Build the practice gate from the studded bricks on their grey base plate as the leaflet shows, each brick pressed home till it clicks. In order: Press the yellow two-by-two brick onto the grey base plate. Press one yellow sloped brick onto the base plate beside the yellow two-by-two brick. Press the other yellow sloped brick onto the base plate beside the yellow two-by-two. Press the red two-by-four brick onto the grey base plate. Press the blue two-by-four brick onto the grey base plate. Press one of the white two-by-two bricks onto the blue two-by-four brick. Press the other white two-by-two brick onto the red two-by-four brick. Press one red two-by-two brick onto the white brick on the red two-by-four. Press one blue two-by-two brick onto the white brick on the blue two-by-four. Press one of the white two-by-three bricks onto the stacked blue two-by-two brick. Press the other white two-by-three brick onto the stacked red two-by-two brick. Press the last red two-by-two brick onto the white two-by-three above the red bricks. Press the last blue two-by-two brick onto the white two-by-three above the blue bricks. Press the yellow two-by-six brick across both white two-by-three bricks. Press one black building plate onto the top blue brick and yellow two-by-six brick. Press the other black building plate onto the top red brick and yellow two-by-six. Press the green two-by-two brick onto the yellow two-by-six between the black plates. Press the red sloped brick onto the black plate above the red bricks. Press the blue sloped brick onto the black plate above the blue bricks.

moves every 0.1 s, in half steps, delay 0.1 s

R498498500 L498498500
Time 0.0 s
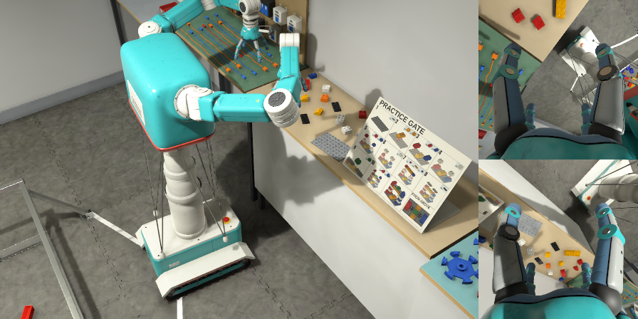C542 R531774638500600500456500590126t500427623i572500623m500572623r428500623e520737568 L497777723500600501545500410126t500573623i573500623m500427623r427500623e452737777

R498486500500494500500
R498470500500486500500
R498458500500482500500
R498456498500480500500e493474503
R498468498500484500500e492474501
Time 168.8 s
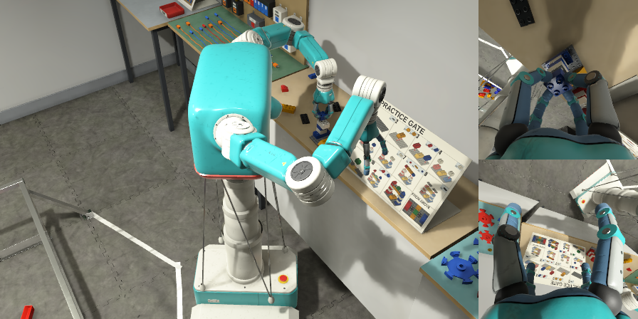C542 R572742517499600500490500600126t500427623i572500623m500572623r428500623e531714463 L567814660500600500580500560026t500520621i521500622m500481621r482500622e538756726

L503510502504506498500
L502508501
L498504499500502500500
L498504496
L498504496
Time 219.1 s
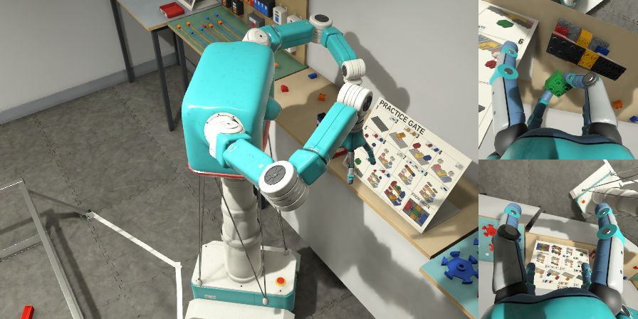C542 R562742509499600500501500600126t500427623i572500623m500572623r428500623e515714460 L589803640500600500400500495025t500518623i577500622m500480623r424500621e565745708

B500500520
B500500538
R498496503 L498498503 B500501551
R501498503 B500503560
B500504563
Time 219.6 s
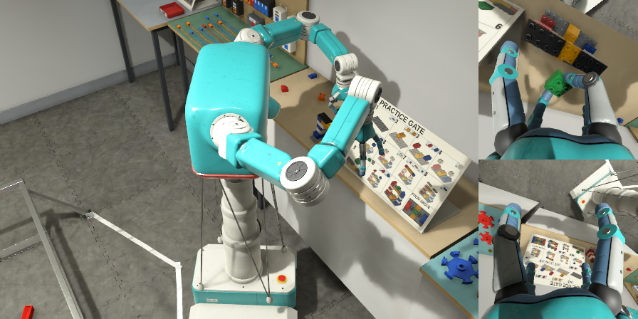C542 R571742518499600500489500599126t500427623i572500623m500572623r428500623e528714463 L582803652500600500401500483025t500518623i577500622m500480623r424500621e553745715

R500498500 B500506560
L497496500 B501508549
B501510535
B500512516
R497498497 L502498496
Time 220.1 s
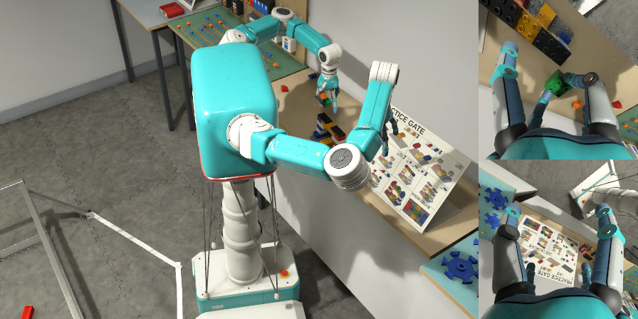C542 R586742535499600500471500596126t500427623i572500623m500572623r428500623e555714474 L571804668500600500406500465025t500518623i577500622m500480623r424500621e529745725

hold
hold
hold
hold
hold
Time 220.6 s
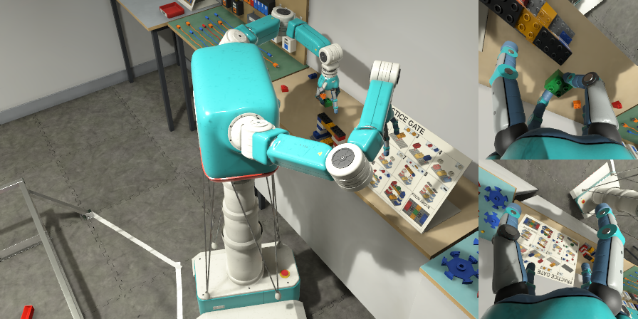C542 R586742535499600500471500596126t500427623i572500623m500572623r428500623e556714474 L572804668500600500406500465025t500518623i577500622m500480623r424500621e529745725

hold
hold
hold
L501488489500498500500 B500500500
L501480472500496500500
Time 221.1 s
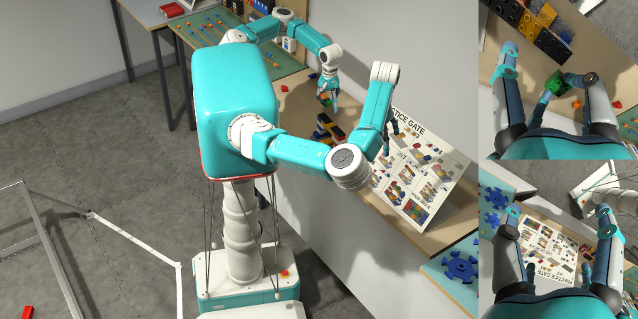C542 R586742534499600500471500596126t500427623i572500623m500572623r428500623e555714474 L572803667500600500406500465025t500518623i577500622m500480623r424500621e529745725

L505486446500496500500
L504496427500494500500
R494496500 L502508419500492500500
L506518424500492500500
L504526448500494500500
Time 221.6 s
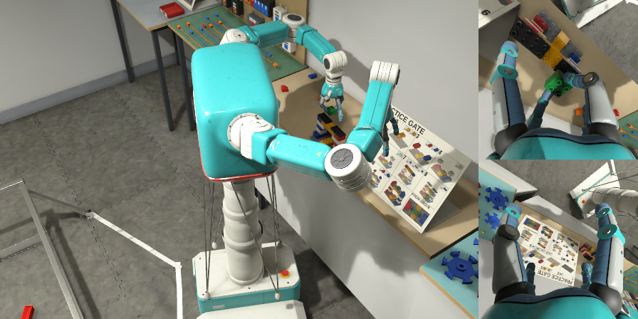C542 R586742534499600500471500596126t500427623i572500623m500572623r428500623e555714474 L574803650500600500408500460025t500518623i577500622m500480623r424500621e539747716

L500526473
L498516491
L499504499
hold
hold
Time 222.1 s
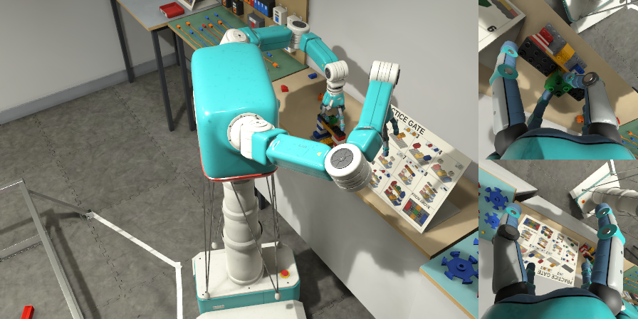C542 R585742534499600500471500596126t500427623i572500623m500572623r428500623e555714474 L574808645500600500409500458025t500518623i577500622m500480623r424500621e543751710

L497502500494500497500
L497506503489500494500
L497506506486500494500
L498506504487500495500
L499508501
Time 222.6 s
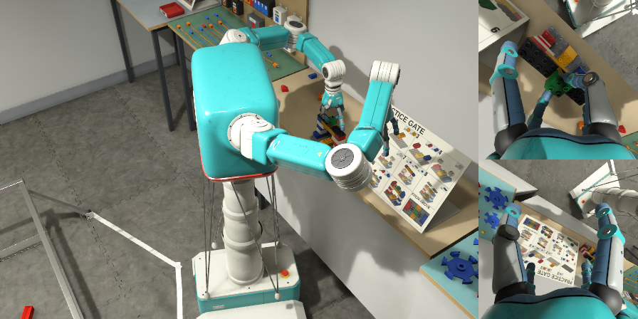C542 R586742534499600500471500596126t500427623i572500623m500572623r428500623e555714474 L574809645503600492409500458025t500518623i576500622m500480623r424500621e540753713

L499508499497500497500
L499504501499500499500
L496500504501500501500
L499500501511500506500
L502500496518500508500
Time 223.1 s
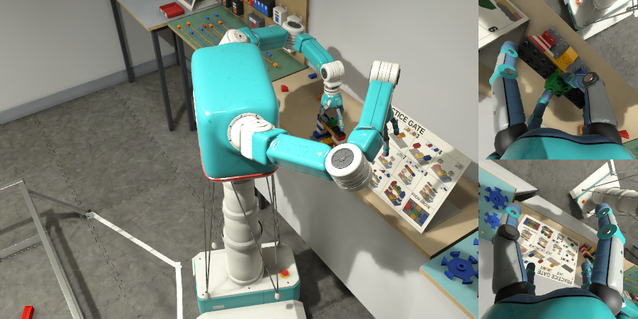C542 R586742534499600500471500596126t500427623i572500623m500572623r428500623e555714474 L574811646503600492409500458025t500518623i576500622m500480623r424500621e538754715

L502502493515500505500
L499504496
L497508500
L497514500
R499498499 L497518500
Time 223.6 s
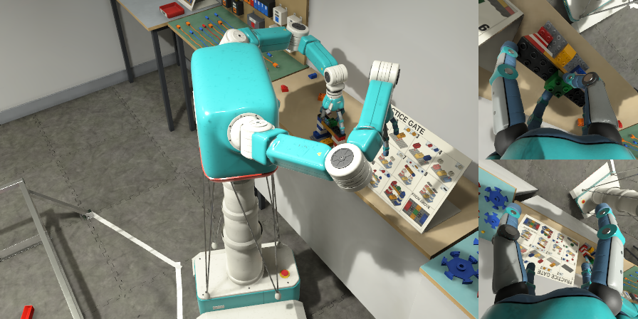C542 R585742534499600500471500596126t500427623i572500623m500572623r428500623e555714474 L574812645501600500409501458025t500518622i576500622m500480622r424500621e542754710

L499520501
L499520501
hold
hold
L497508500
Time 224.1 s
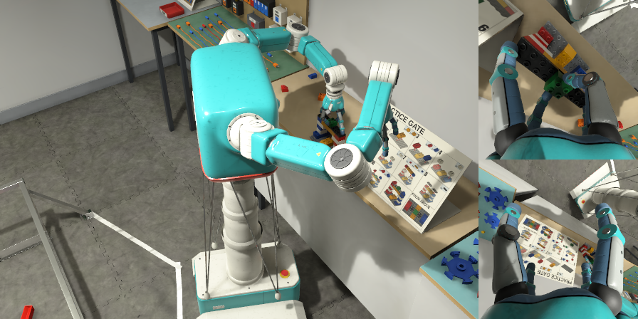C542 R585742534499600500471500596126t500427623i572500623m500572623r428500623e555714474 L574812645501600500409501458024t500518622i576500622m500480622r424500621e542754710

L497498500
L497498500
L496498498
hold
hold
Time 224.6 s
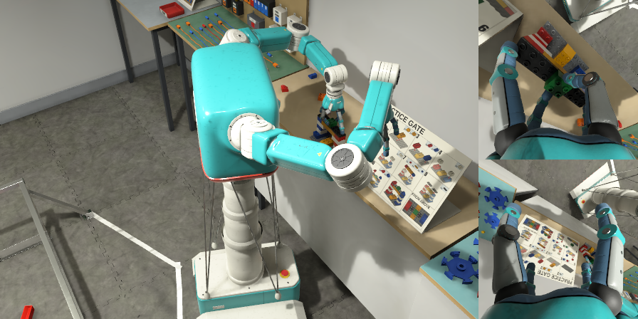C542 R586742534499600500471500596126t500427623i572500623m500572623r428500623e555714474 L574812645500600500409500458025t500518622i576500622m500480622r424500621e542754710

hold
L499500501
L499502501
L497504500
L497510500
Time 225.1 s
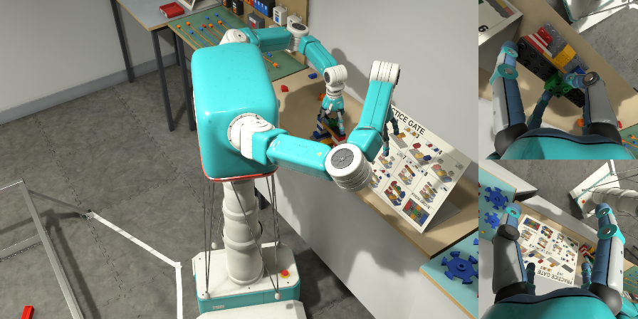C542 R585742534499600500471500596126t500427623i572500623m500572623r428500623e555714474 L574812645500600500409500458025t500518622i576500622m500480622r424500621e542754710

L499516501
L499518501500500503500
L497518500
hold
hold
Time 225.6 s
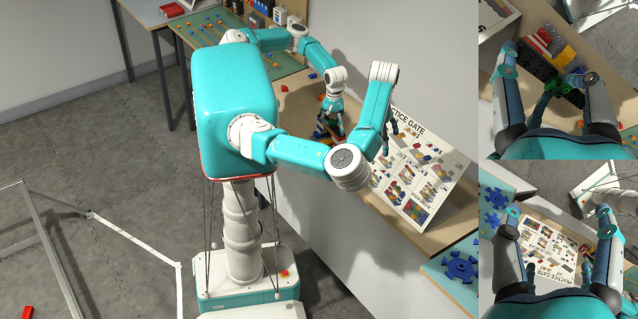C542 R585742534499600500471500596126t500427623i572500623m500572623r428500623e555714474 L574813645500600500409500458024t500518622i577500622m500480621r423500621e542754709

L497508500500500500500t500482491i499500500m500526487
L497500500t500494498m500510497
L497500500t500501500i501500500m500499500r499500500
L497500500t500502500i501500500m500499500r499500500
Lt500503499m500498499
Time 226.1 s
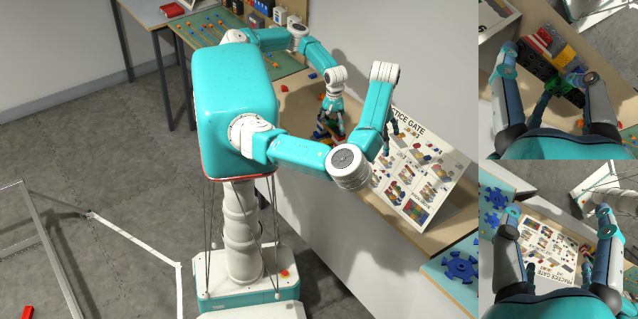C542 R586742534499600500471500596126t500427623i572500623m500572623r428500623e555714474 L574813645500600500409500458028t500520623i577500621m500478622r423500621e542754709

L497496500t500503500m500497500r501500500
L497484500t500503500r500500499
L499470499m500498500r501500500
L500464500t500503500i505500497r494500497
L500466500t500503500i511500494m500499500r488500494
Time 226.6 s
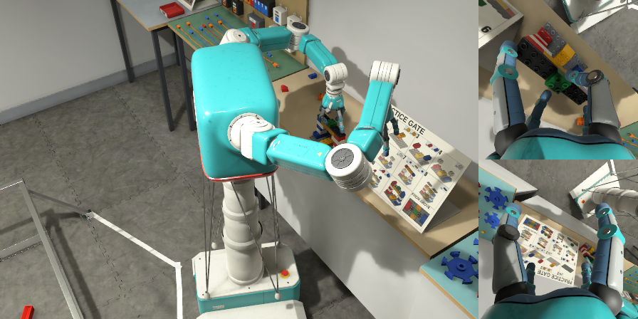C542 R586742534499600500471500596126t500427623i572500623m500572623r428500623e555714474 L574809645500600500409500458035t500523622i577500621m500475622r423500621e542753710

L499478499t500503501i511500493m500499501r488500493
L497492500i513500491m500499501r489500492
Lm500499501r493500494
Lt500501500i508500494r494500495
Li503500497r496500497
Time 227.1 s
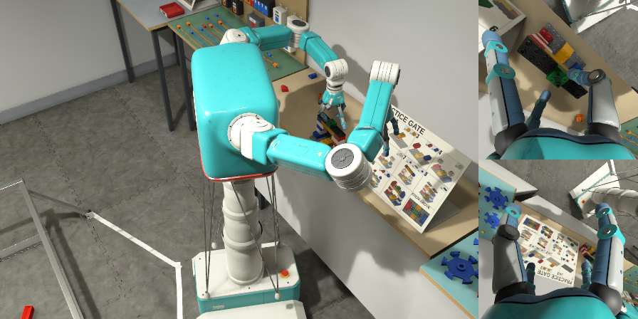C542 R586742534499600500471500596126t500427623i572500623m500572623r428500623e555714474 L574806645500600500409500458040t500527623i593500612m500473623r407500611e543750710

Li503500497r497500498e494526497
Li503500497e489550494
L499498499i502500498e486560491
Le486558488
Le487554485
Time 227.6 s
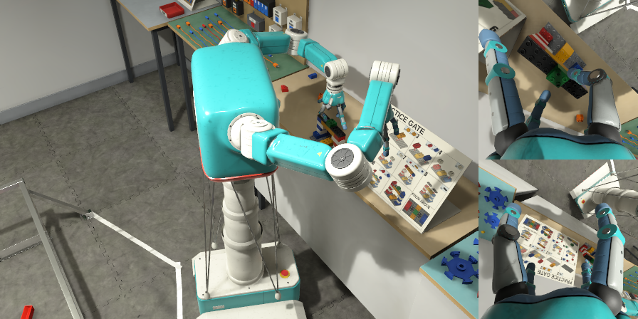C542 R586742534499600500471500596126t500427623i572500623m500572623r428500623e555714474 L574806645500600500409500458041t500528623i592500612m500473623r404500608e541759709

Li504500496
hold
hold
L494488514500494500500t500501500m500498500e496488514
L487480531500486500500e490468533
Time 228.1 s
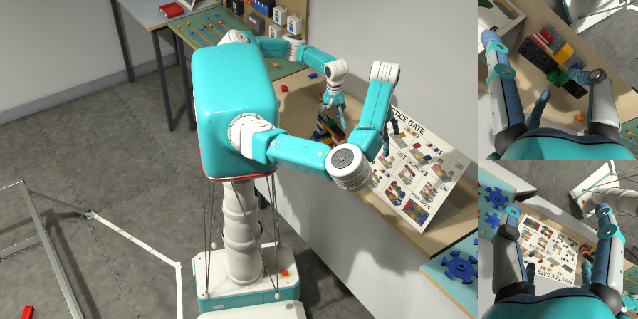C542 R586742534499600500471500596126t500427623i572500623m500572623r428500623e555714474 L574806645500600500409500458041t500528623i592500612m500473623r404500609e539766707

L478488553501480501500e476454554
L469502574501474501500e454466566
L463514590500468503500e433484572
L460522599500466503500
L459524601501464504500
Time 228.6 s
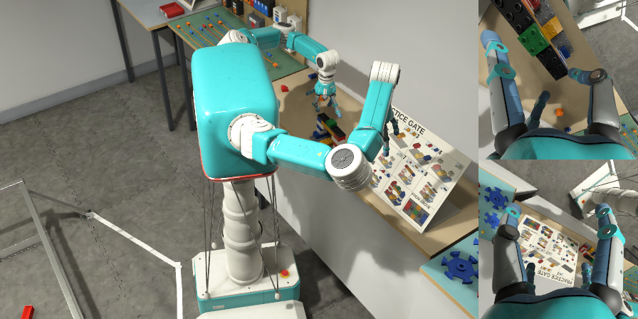C542 R586742534499600500471500596126t500427623i572500623m500572623r428500623e555714474 L567806664498600500422499438044t500528623i592500612m500471623r404500609e529758721

L461524600503464503500
L461524600503464503500
L461524603503464503500e411482542
L461524603503464503500
L459524601501464504500
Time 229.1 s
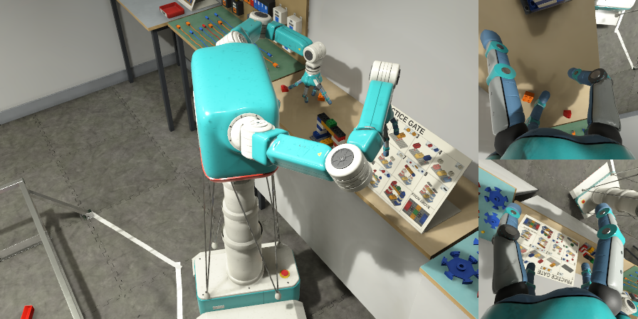C542 R586742534499600500471500596126t500427623i572500623m500572623r428500623e555714474 L556814692495600501448498415044t500529623i592500612m500471623r404500609e506753737

L459522601500464503500
L459524601501464501500
L461524603503466503500
L462524601503466503500
L461524600503464503500
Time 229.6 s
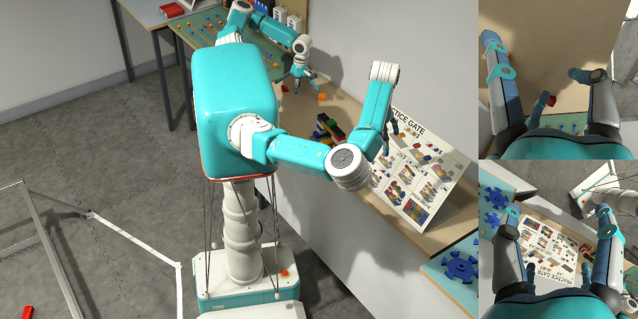C542 R585742534499600500471500596126t500427623i572500623m500572623r428500623e555714474 L545821720492600500479498402044t500529623i592500612m500471623r404500609e487743742

L460524599503464503500
L463526593501468501500
L469530579501472501500
L477532556501476501500
L487530531501484501500
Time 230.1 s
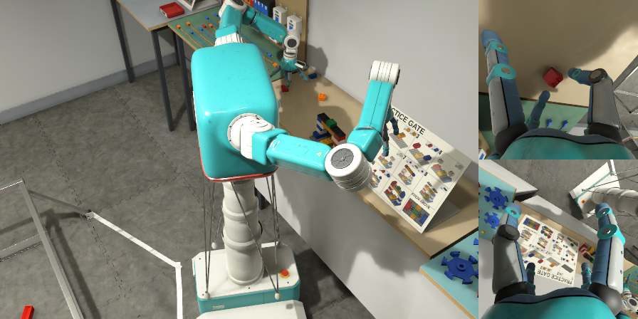C542 R585742534499600500471500596126t500427623i572500623m500572623r428500623e555714474 L536829744490600498509499400044t500529623i592500612m500471623r404500609e479738743

L494518514501492501500
hold
hold
hold
hold
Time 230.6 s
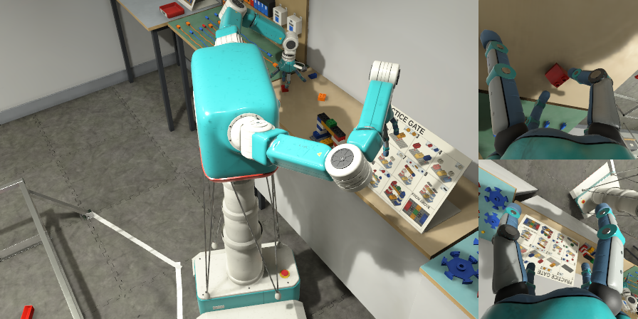C542 R585742534499600500471500596126t500427623i572500623m500572623r428500623e555714474 L535832747490599498515500401044t500529623i592500612m500471623r404500609e479741743

hold
L500496497
hold
hold
hold
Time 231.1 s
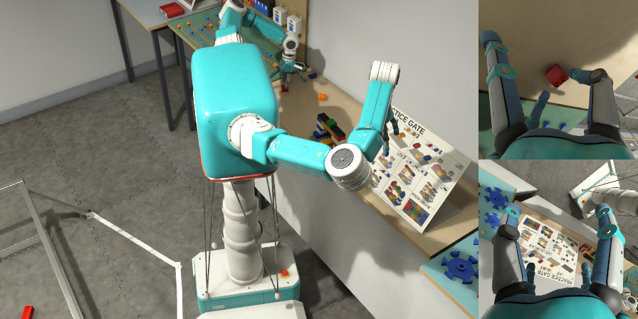C542 R586742534499600500471500596126t500427623i572500623m500572623r428500623e555714474 L535832746490599498515500401044t500529623i592500612m500471623r404500609e479740743

L496510501
L494520503
L494526503
L497522503
L497512500
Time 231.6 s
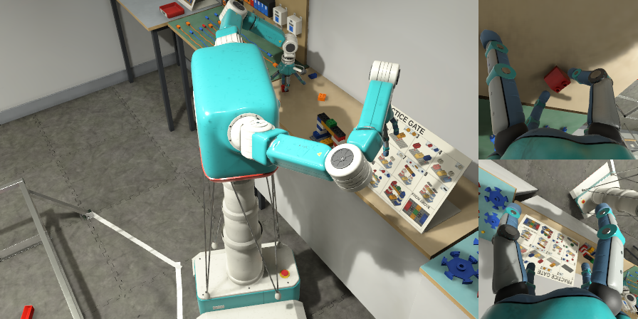C542 R585742534499600500471500596126t500427623i572500623m500572623r428500623e555714474 L534837747490599498515500401044t500529623i592500612m500471623r404500609e479743743

hold
hold
hold
L500498500t500495500m500505500
hold
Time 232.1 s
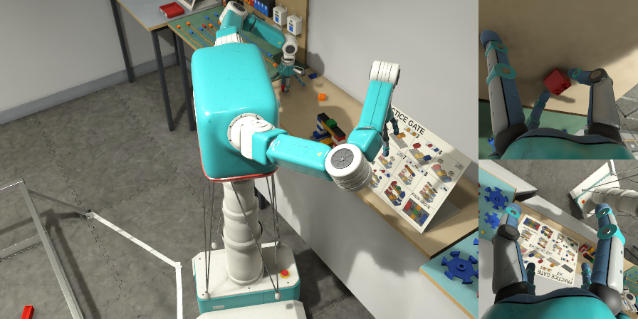C542 R586742534499600500471500596126t500427623i572500623m500572623r428500623e555714474 L534838747490599498515500401044t500528623i592500612m500471623r404500609e479744742

Lt500495500m500505500
Lt500495500m500506500
Lt500495500m500505500
Lt500495500m500506500
Lt500499500m500502499
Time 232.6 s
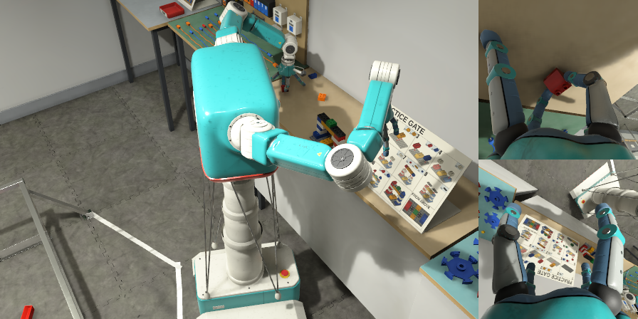C542 R586742534499600500471500596126t500427623i572500623m500572623r428500623e555714474 L534838747490599498515500401029t500521623i592500612m500478624r404500609e479744742

Lt500491496i503500498m500515493r501500501
Lt500482490i501500500m500527484r504500503
Lt500476485i497500502m500533477r507500505
L497488500500502500500i494500505m500532479r505500504
L499472499500504500500i494500504m500533479r505500504
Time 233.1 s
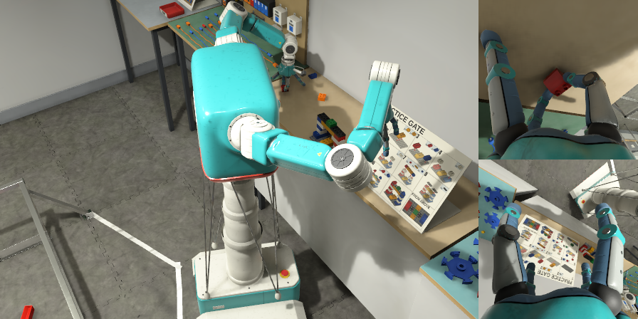C542 R586742534499600500471500596126t500427623i572500623m500572623r428500623e555714474 L534838747490599498514500401025t500519622i590500614m500480622r409500613e479744742

L502452493500508500500i497500502r506500504
L506436483500516500500i498500501
L515432463500522500500t500478487i496500503m500533478r506500504
L524438438500526500500r506500503
L532452417500528500500
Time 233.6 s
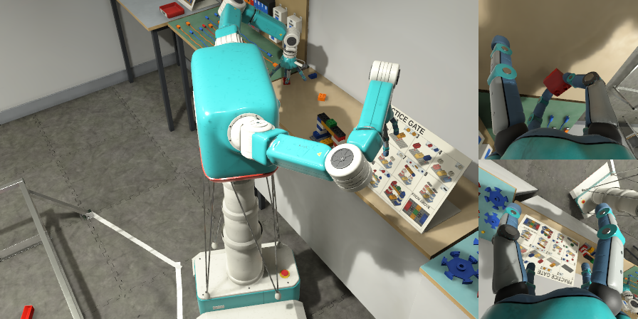C542 R585742534499600500471500596126t500427623i572500623m500572623r428500623e555714474 L536824741490599500501500400025t500518622i584500618m500480623r416500618e478736743

L536468408500526500500i501500499r506500503
L537476404500528500500r505500503
L539478403499528501500
L539480403499528501500
L537480404500528500500
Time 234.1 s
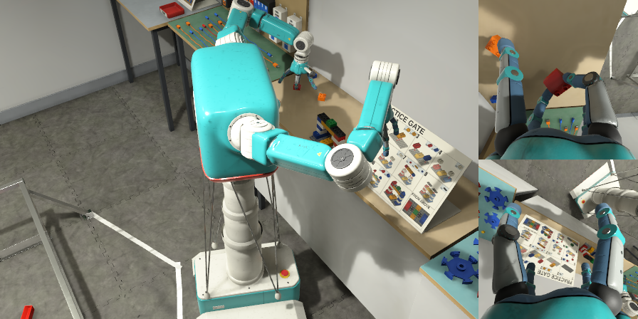C542 R585742534499600500471500596126t500427623i572500623m500572623r428500623e555714474 L547816715490599503474500403025t500518622i581500620m500480623r424500622e487742742

L536478403499528499500
L536478403499528499500
L537480404500528500500
L537478404500528500500
L537478404500528500500
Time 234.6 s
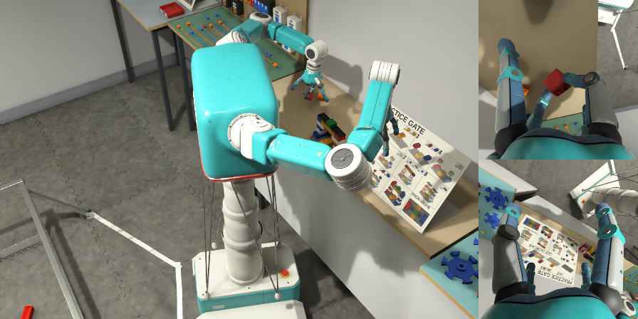C542 R585742534499600500471500596126t500427623i572500623m500572623r428500623e555714474 L557811689491599505449500414025t500518622i581500620m500480623r424500622e506754736

L537480404500528500500
L536480403500528500500e588504442
L536478403499528499500e587488438
L536478403499528499500e582474436
L536478403500528500500e579474429
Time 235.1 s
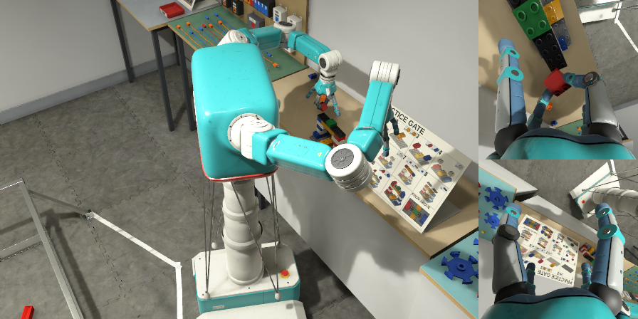C542 R586742534499600500471500596126t500427623i572500623m500572623r428500623e555714474 L568806663493599507428500430025t500518622i581500620m500480623r424500622e530757721

L537478404500528500500e571484420
L537480404500528500500
L534490410499526499500
L528504421499524499500
L520518442499518499500
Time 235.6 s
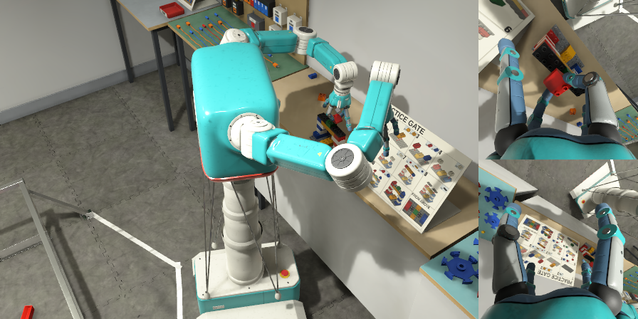C542 R586742534499600500471500596126t500427623i572500623m500572623r428500623e555714474 L578802637495599509413500451025t500518622i581500620m500480623r424500622e549753699

L510528469499512499500
L502526490500508500500
L499512499
hold
hold
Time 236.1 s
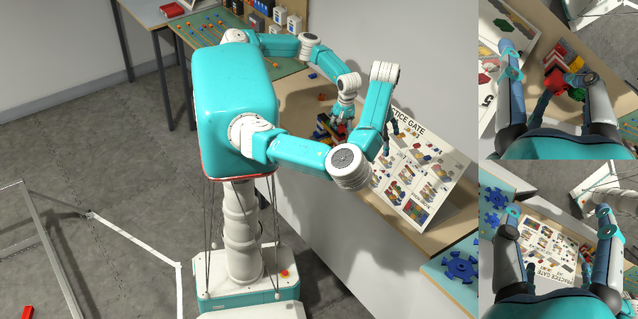C542 R586742534499600500471500596126t500427623i572500623m500572623r428500623e555714474 L581808631496599510409500459025t500518622i581500620m500480623r424500622e552755691

hold
hold
hold
L497498500
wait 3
L497502497500498500500
L495508494
L496508496
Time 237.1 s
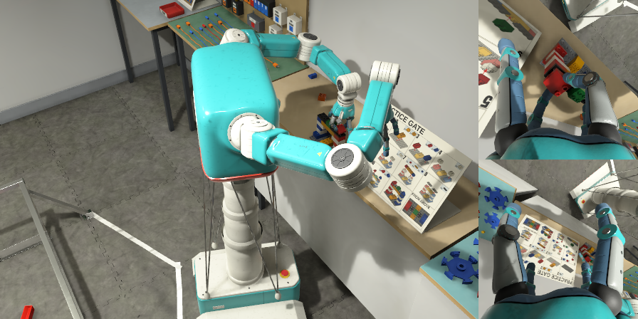C542 R586742534499600500471500596126t500427623i572500623m500572623r428500623e555714474 L580809631495599509409500458025t500518622i581500620m500480623r424500622e552755691

L499504501
L500502506
L500504506
L500508503
L500514500503500500500
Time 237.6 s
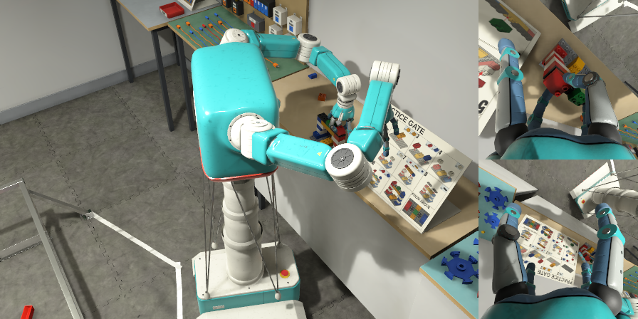C542 R585742534499600500471500596126t500427623i572500623m500572623r428500623e555714474 L580810631496599509409500458025t500518622i581500620m500480622r424500622e552756691

L500518500
L499520501
L499520501
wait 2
L499508501
L499498501499500501500
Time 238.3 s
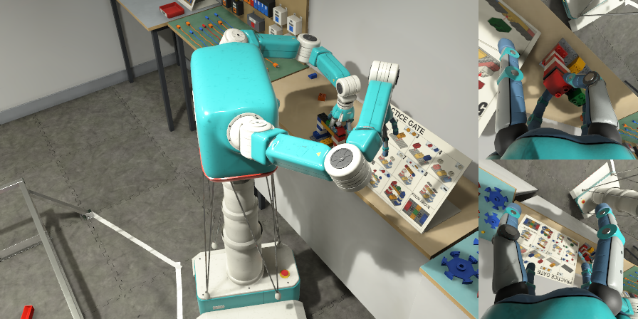C542 R585742534499600500471500596126t500427623i572500623m500572623r428500623e555714474 L580811631496599510409501458024t500519622i581500620m500481622r424500622e552756691

L500496500
hold
hold
hold
hold
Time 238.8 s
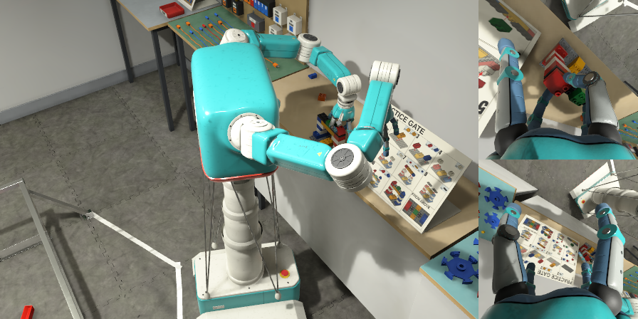C542 R586742534499600500471500596126t500427623i572500623m500572623r428500623e555714474 L581811631495599510409500458025t500519622i581500620m500481622r424500622e552756691

L499500499
L499502499
L499504501
L499510501
L499514499
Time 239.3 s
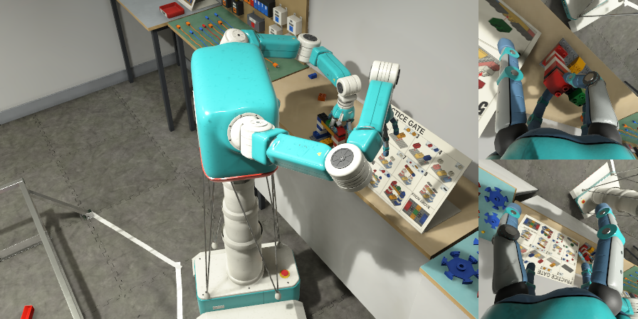C542 R585742534499600500471500596126t500427623i572500623m500572623r428500623e555714474 L581811631495599510409500458025t500519622i581500620m500481622r424500622e552756691

L499518499
L499516499501500501500
L497516500
hold
L499516501
hold
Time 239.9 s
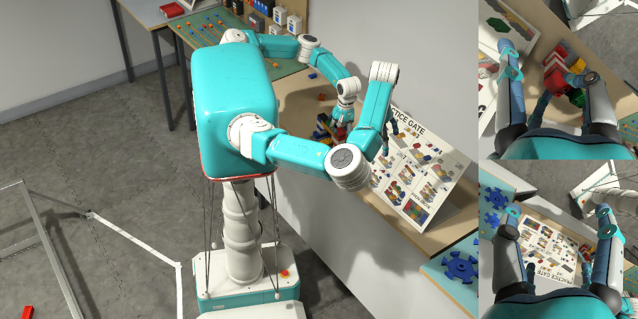C542 R585742534499600500471500596126t500427623i572500623m500572623r428500623e555714474 L581812631495599510409500458024t500519622i581500620m500481622r424500622e552757690

Lt500483491i503500498m500526486
L497508500500500500500t500494498i501500499m500510497
L497500500t500501500i501500500m500499500
L497498500t500502500m500498500
Lt500503500m500498500
Lt500504500m500497500
L499494499i502500499m500497500r497500499
